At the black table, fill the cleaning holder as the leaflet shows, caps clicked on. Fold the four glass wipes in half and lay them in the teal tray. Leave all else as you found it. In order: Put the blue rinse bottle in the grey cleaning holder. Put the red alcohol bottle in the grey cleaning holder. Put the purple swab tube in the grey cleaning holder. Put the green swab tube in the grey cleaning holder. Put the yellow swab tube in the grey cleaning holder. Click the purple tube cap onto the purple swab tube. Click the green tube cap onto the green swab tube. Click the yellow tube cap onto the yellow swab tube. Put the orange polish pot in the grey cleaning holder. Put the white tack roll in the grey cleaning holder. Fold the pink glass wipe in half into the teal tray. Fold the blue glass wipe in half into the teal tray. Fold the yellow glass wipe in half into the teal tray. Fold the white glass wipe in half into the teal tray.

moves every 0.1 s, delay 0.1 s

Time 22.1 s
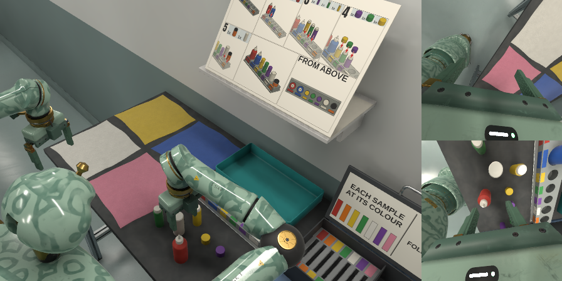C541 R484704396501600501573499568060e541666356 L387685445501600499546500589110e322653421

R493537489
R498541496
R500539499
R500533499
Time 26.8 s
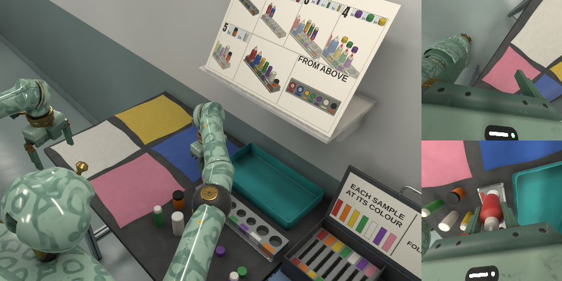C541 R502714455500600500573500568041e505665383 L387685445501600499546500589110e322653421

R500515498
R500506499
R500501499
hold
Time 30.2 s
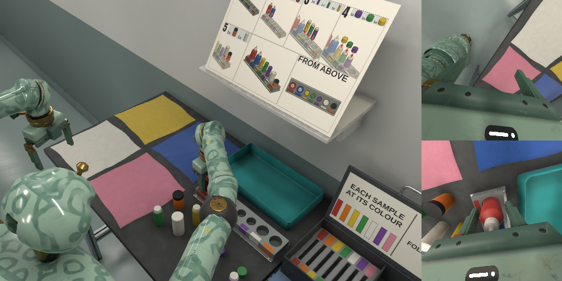C541 R503727455501600500573499568058e508674383 L387685445501600499546500589110e322653421

R500495499
R500488499
R500478499
R499468500
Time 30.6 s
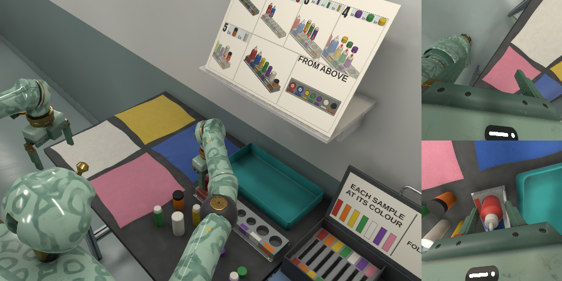C541 R503722455500600500573499568058e508671382 L387685445501600499546500589110e322653421

R499460499
R500457497
R502462488
R503471477
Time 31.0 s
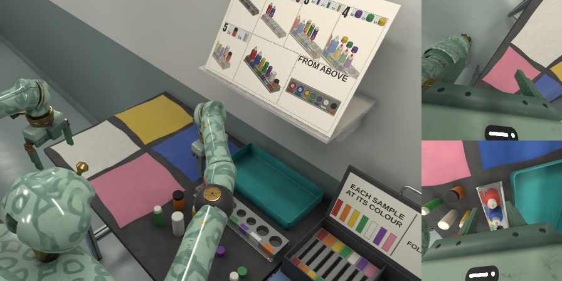C541 R503705453501600501573499568058e508660381 L387685445501600499546500589110e322653421

R506486465
R508496456500500500497
R509502453
R508503453
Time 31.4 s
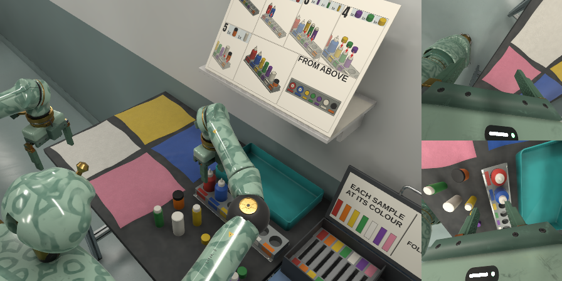C541 R506701439501600502573498568055e524658372 L387685445501600499546500589110e322653421

R507503453
R507503453
R508503452e527507465
R508503453e523509467
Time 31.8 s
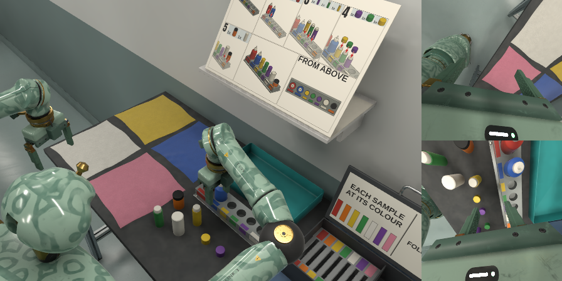C541 R510703416501600502573498568055e543661352 L387685445501600499546500589110e322653421

R508503453498500500497
R508503453
R507503454
R507503454
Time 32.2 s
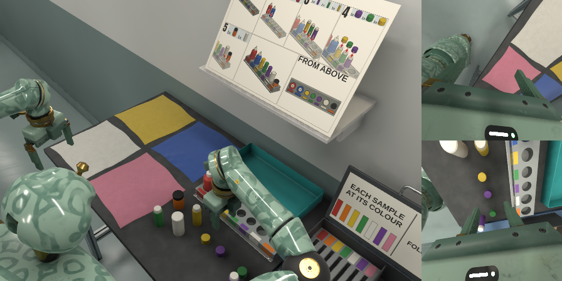C541 R513704398501600501573499568052e550663340 L387685445501600499546500589110e322653421

R508503453
R508504453
R507508455500500500497
R506514460
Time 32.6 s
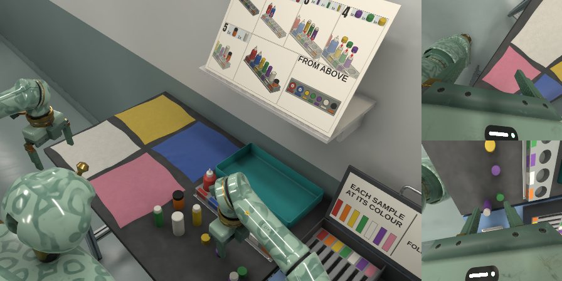C541 R517706376501600501573498568049e556667317 L387685445501600499546500589110e322653421

R504527473
R502538488
R501540496
R500535498
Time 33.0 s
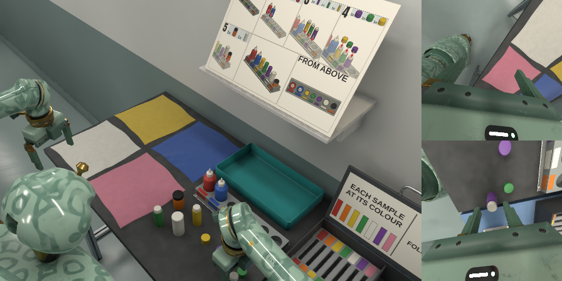C541 R519721369501600501573499569049e557673308 L387685445501600499546500589110e322653421

R500524499
R500513500
R500506500
hold
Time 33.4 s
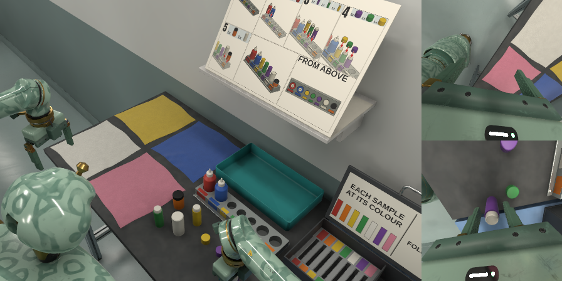C541 R519728369501600501573499569049e557676308 L387685445501600499546500589110e322653421

hold
hold
R500499499500500500495
hold
R499500500500500500495
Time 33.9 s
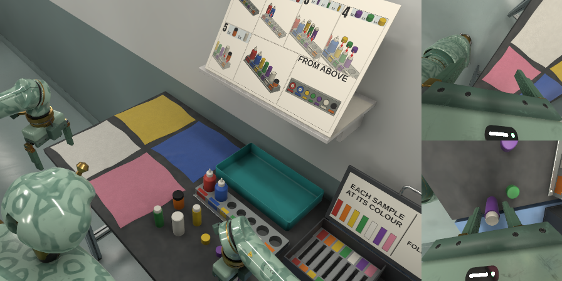C541 R519728369501600501573499569044e557676307 L387685445501600499546500589110e322653421

R499500500500500500495
R500499500500500500495
R500499499500500500495
R500500499500500500495
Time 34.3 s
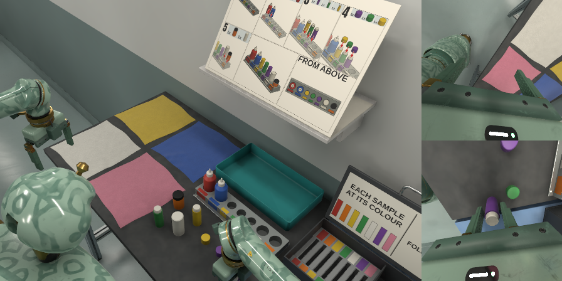C541 R519728369501600501573499569034e557676308 L387685445501600499546500589110e322653421

R500500500500500500495
R500499500500500500495
R499499499500500500495
hold
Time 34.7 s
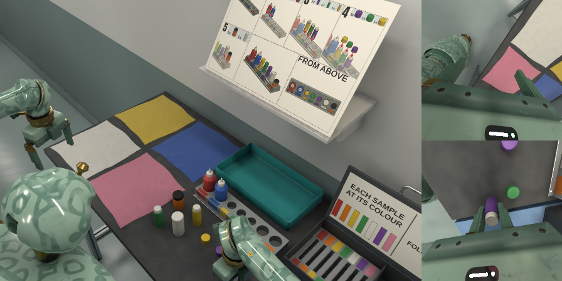C541 R519728369501600500573499569027e557676308 L387685445501600499546500589110e322653421

R500500500500500500495
hold
R500499500500500500505
hold
hold
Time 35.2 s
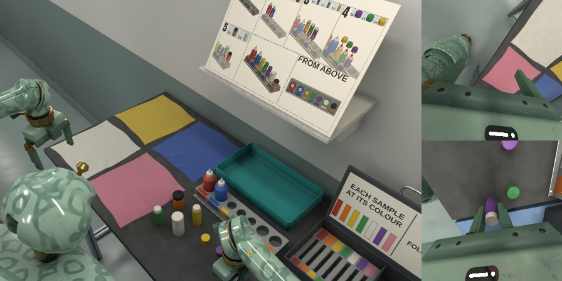C541 R519728369501600500573499569027e557676308 L387685445501600499546500589110e322653421

R500500499
R500497499
R499492499
R499483500
R500473500
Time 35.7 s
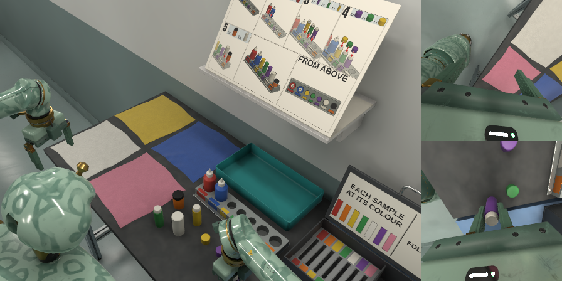C541 R519725369501600501573499568027e557675308 L387685445501600499546500589110e322653421

R503469508
R507472521
R510480533
R513490540
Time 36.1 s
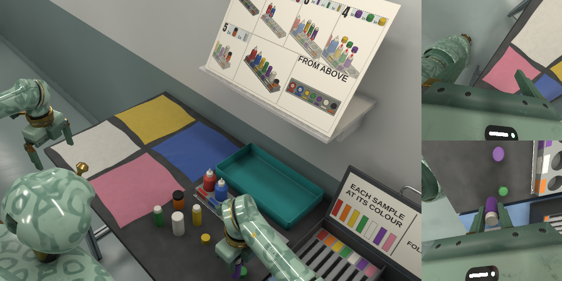C541 R521713377500600500573500568027e557670316 L387685445500600499546500589110e322653421

R514496543
R514497544
R514497544
R515498545
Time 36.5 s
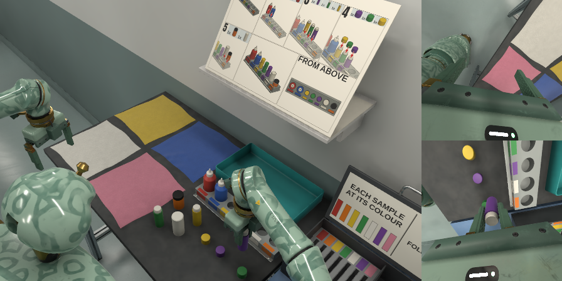C541 R527711397500600499573500568027e554668331 L387685445500600500546500589110e322653421

R515498544
R515498544
R513504539
R510514529
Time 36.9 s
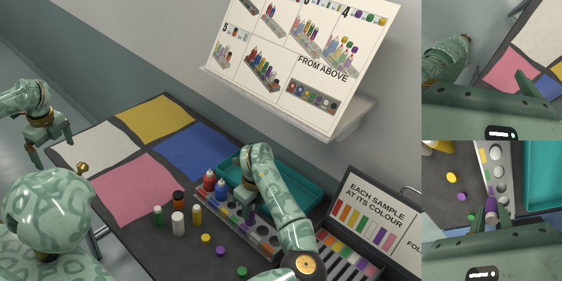C541 R533711414500600499573500568027e549666343 L387685445500600500546500589110e322653421

R506519517
R503517507501500500500
R501511501
hold
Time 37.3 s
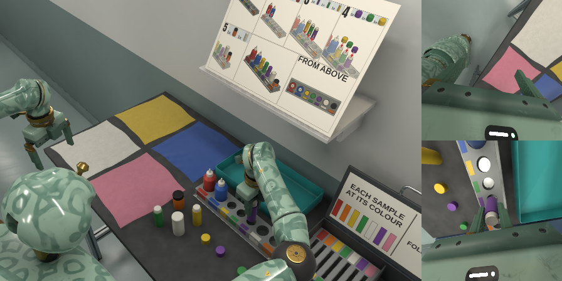C541 R535718420500600500573500568027e546669349 L387685445500600499546500589110e322653421

hold
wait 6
R500500500
R500501500
R499503499
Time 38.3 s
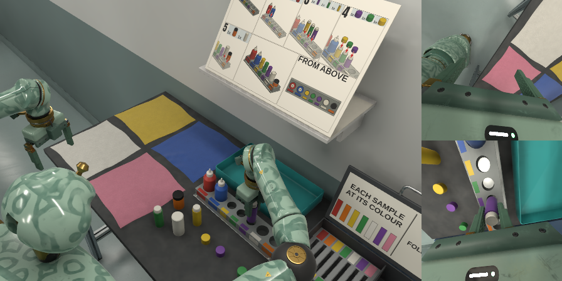C541 R535719420500600500573500568027e546670349 L387685445501600499546500589110e322653421

R499505499
R500505500
R500505500
R500504500
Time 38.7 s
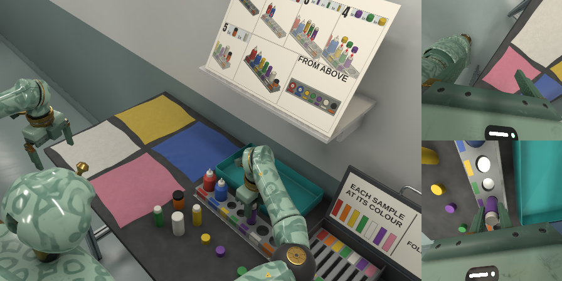C541 R535721420500600500573500568027e546671349 L387685445501600499546500589110e322653421

R500502499
hold
hold
R500501500
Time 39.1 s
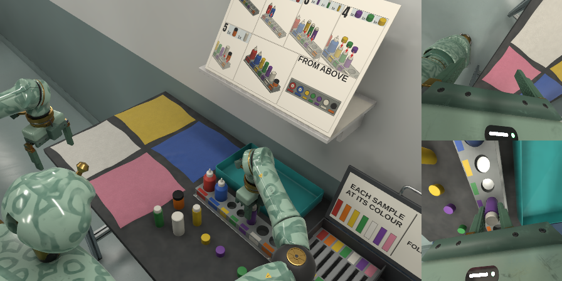C541 R535722420501600500573500569027e546672349 L387685445501600499546500589110e322653421

R500503500
R500505499
R500507499
R500508500
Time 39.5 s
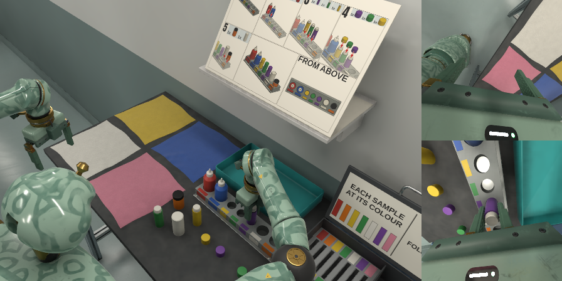C541 R535724420500600500573500569027e546673349 L387685445501600499546500589110e322653421

R499508500
R499506499
R500503499
hold
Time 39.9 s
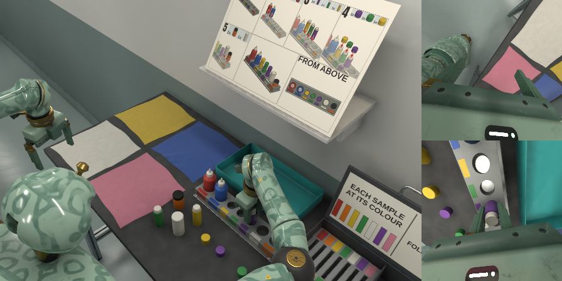C541 R535727420501600500573500568027e547674349 L387685445501600499546500589110e322653421

hold
R500502500500500500519
hold
hold
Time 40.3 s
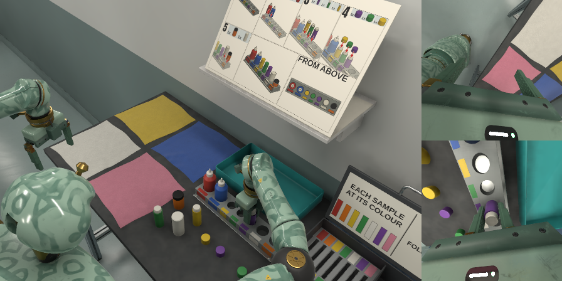C541 R535728420500600500573500568046e546675349 L387685445501600499546500589110e322653421

hold
R500498499
hold
hold
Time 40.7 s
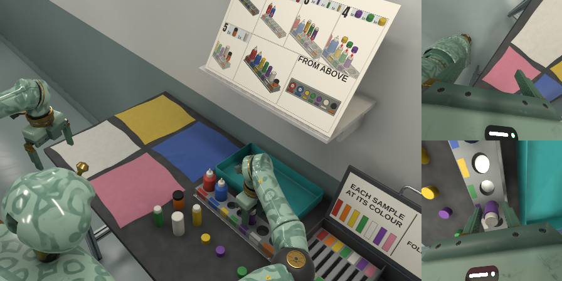C541 R535728420500600500573500568046e547675349 L387685445501600499546500589110e322653421

hold
R500495499
R500488499
R499478499
R498470499
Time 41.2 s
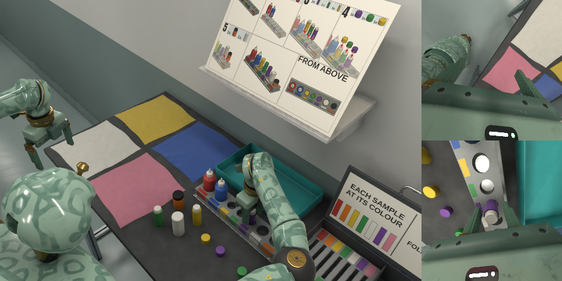C541 R535724420501600500573499568046e547672349 L387685445501600499546500589110e322653421

R496463500
R491462500
R476474501
R463489501
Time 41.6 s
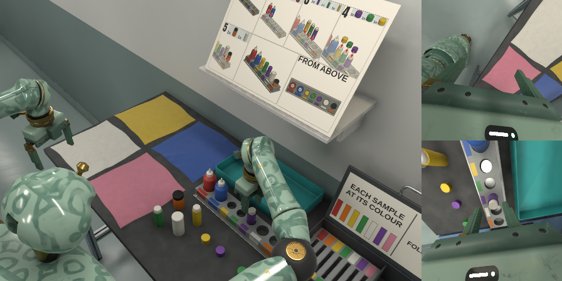C541 R532709420501600501573499568046e545664350 L387685445500600499546500589110e322653421

R457497501
R456499501
R455500501
R455500501
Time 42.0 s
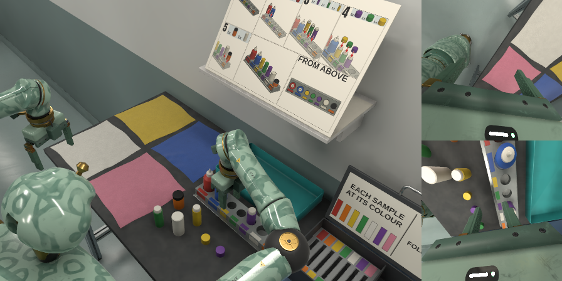C541 R515708421501600500573499568046e542664355 L387685445500600499546500589110e322653421

R455500501e486505519
R456500502e484505520
R457500502500500500500e481503522
R456499501
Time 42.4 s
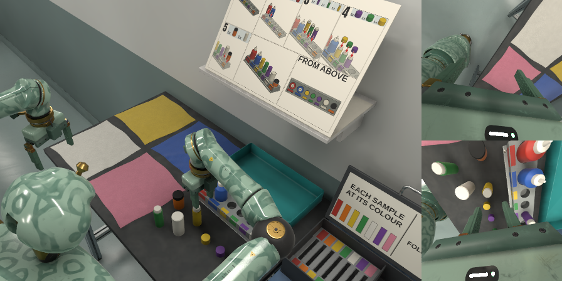C541 R493708422501600501573499568046e533665365 L387685445500600499546500589110e322653421

R456500501
R456500501
R456502501
R459507501
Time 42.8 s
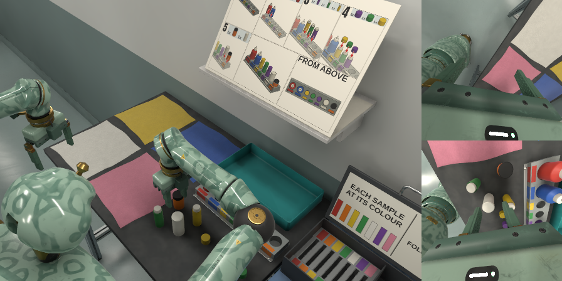C541 R476708422501600501573499568046e526665372 L387685445500600499546500589110e322653421

R474522501
R489535501
R497538500e499529502
R499533499
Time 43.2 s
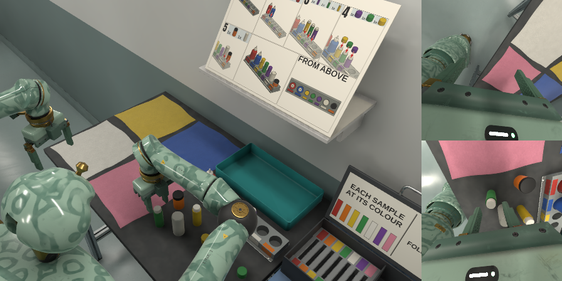C541 R463719423501600500573499568046e519675377 L387685445500600499546500589110e322653421

R500523499500500500500
R500514500
R500506500
hold
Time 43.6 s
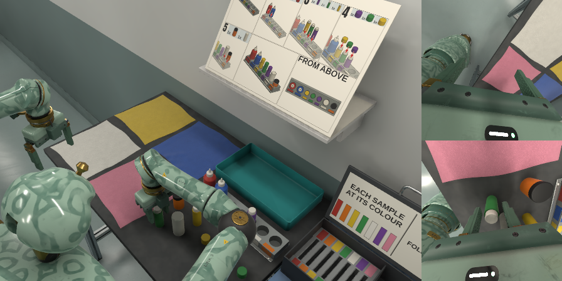C541 R463729423501600500573499568046e519679377 L387685445501600499546500589110e322653421

hold
R500499499500500500495
hold
R500499500500500500495
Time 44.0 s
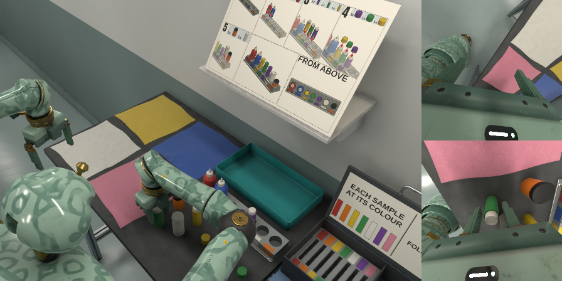C541 R463729422501600500573499568041e519679377 L387685445501600499546500589110e322653421

hold
R500500499500500500495
R500500499
R500499500500500500495
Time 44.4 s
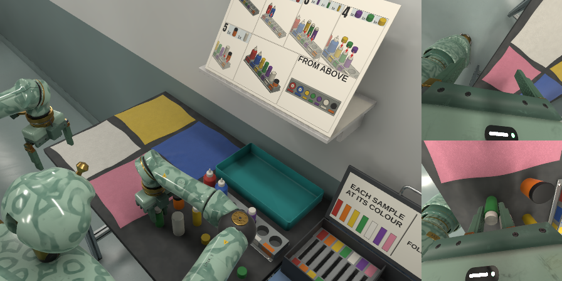C541 R463729422501600500573499568031e519679377 L387685445501600499546500589110e322653421

hold
R499500499500500500495
hold
R500499499501500500495
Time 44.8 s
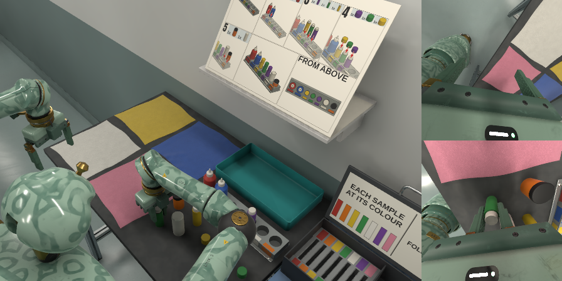C541 R463729423501600500573500568027e519679377 L387685445501600499546500589110e322653421

hold
R500499500500500500500
hold
hold
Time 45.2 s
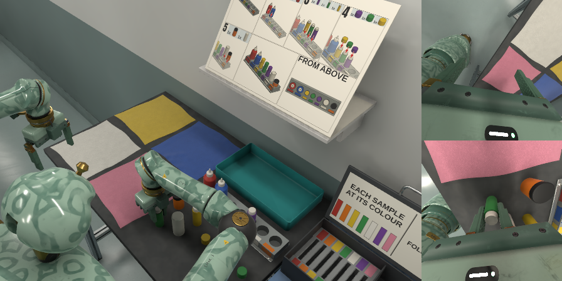C541 R463728423501600501573499568027e519679377 L387685445501600499546500589110e322653421

R500495499
R500488499
R500478499
R500468499
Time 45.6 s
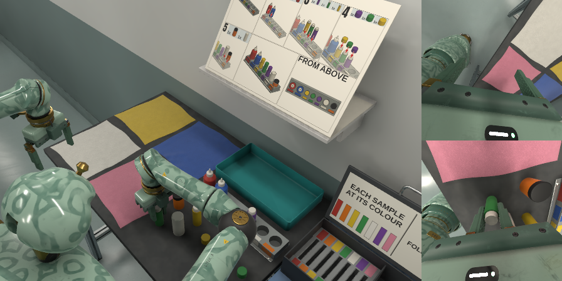C541 R463725423501600501573499568027e519676377 L387685445501600499546500589110e322653421

R499460499
R502457499
R514464500
R528476501e513485489
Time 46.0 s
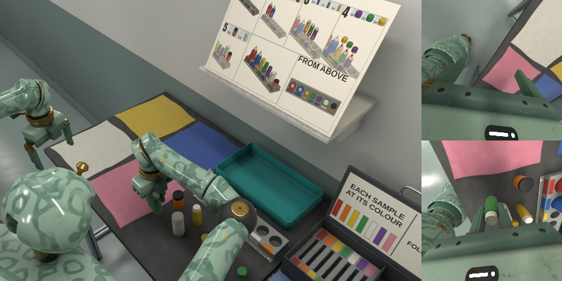C541 R464708422501600501573499568027e519664376 L387685445501600499546500589110e322653421

R539487502e520494485
R544496503 Le500498499
R546499503
R546499502
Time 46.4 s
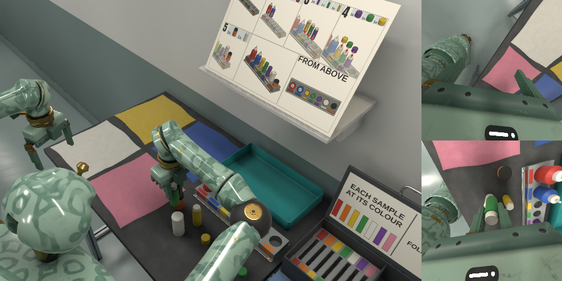C541 R479703424500600500573500568027e526663371 L387685445501600499546500589110e322653421

R545499502
R546499503
R545499503
R545499502
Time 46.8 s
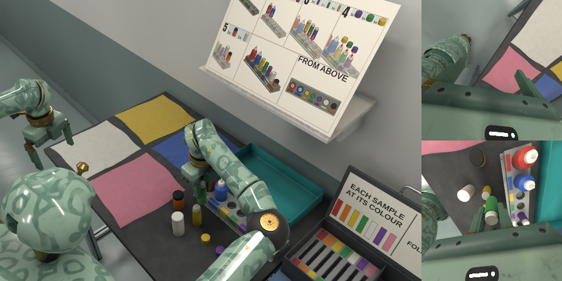C541 R503703426500600500573500568027e536661362 L387685445501600499546500589110e322652421

R546499502
R545501503
R538511502501500500500
R528523502
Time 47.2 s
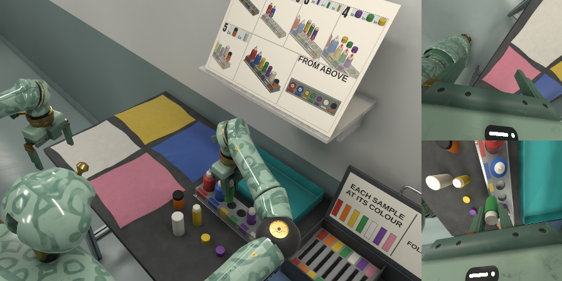C541 R520703427500600500573500568027e538660358 L387685445501600499546500589110e322652421

R516531501
R505531500
R500523499
R499514499e501512501
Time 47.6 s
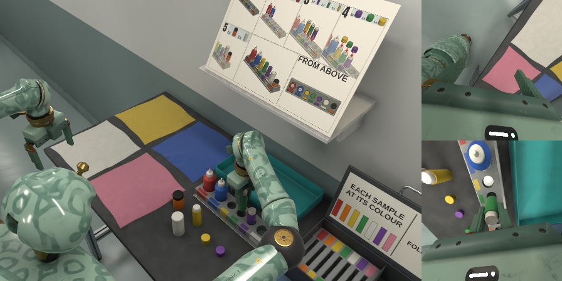C541 R528716428500600500573500568027e541667357 L387685445501600499546500589110e322652421

R499506499
hold
R500499500
hold
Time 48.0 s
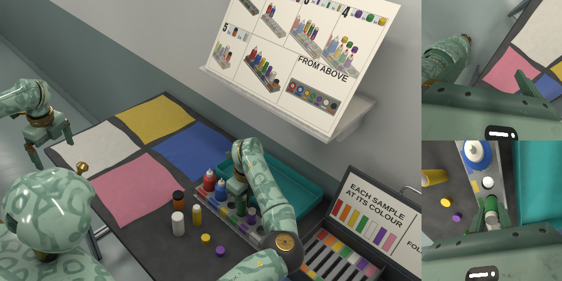C541 R528719428500600501573499568027e541670356 L387685445501600499546500589110e322652421

hold
R500501500
R500502500
R500504500
R500505499
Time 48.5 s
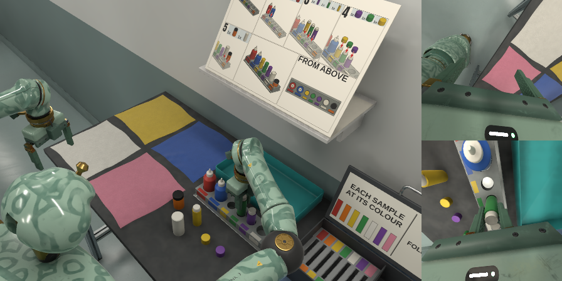C541 R528720428501600501573499568027e541671357 L387685445501600499546500589110e322652421

R500504499
R500503499
hold
hold
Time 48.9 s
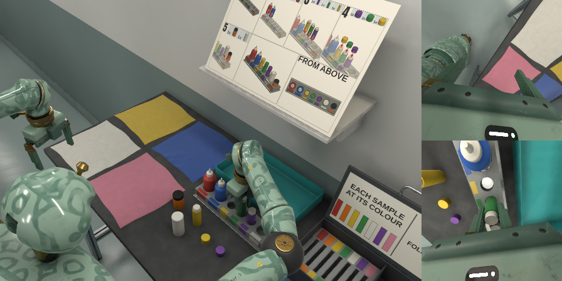C541 R528722428500600500573499568027e542672356 L387685445501600499546500589110e322652421

hold
R499500500
R499502500
R500505499
R500508499
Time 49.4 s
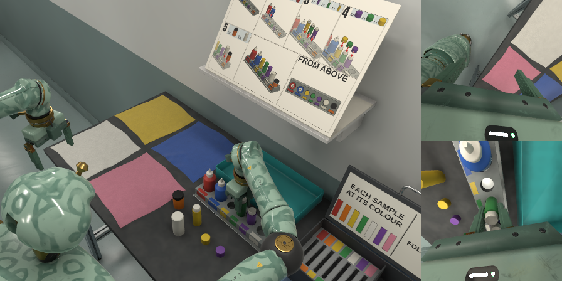C541 R528724428501600500573499568027e542672356 L387685445501600499546500589110e322652421

R500509500
R500508500
R500506499
R500503499
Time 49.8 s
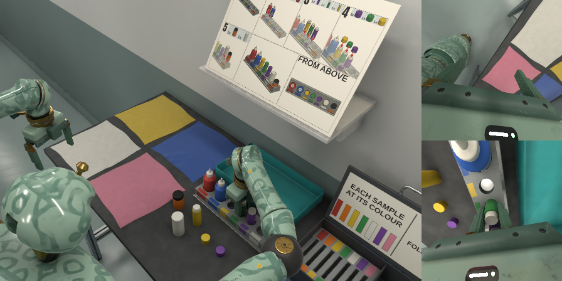C541 R528727428501600501573499568027e542674356 L387685445501600499546500589110e322652421

hold
hold
R500502499499500500519
hold
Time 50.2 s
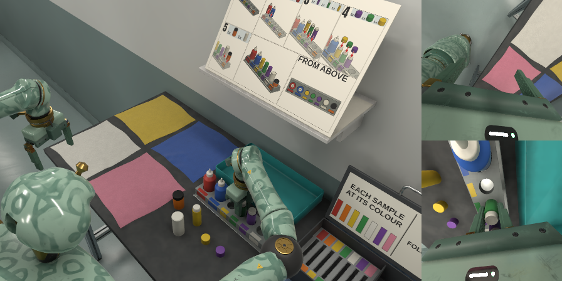C541 R528727428501600500573499568042e541674357 L387685445501600499546500589110e322652421

R500501500
hold
hold
hold
R500495499
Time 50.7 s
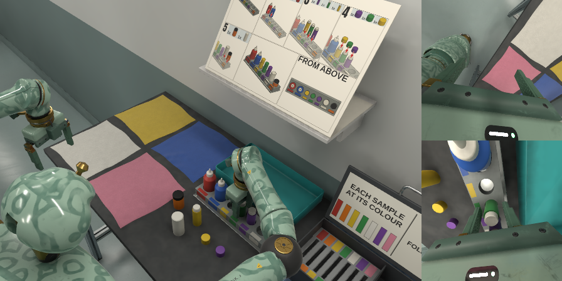C541 R528728428501600500573500568046e541675357 L387685445501600499546500589110e322652421

R499488499
R499478499
R498470499
R494463499
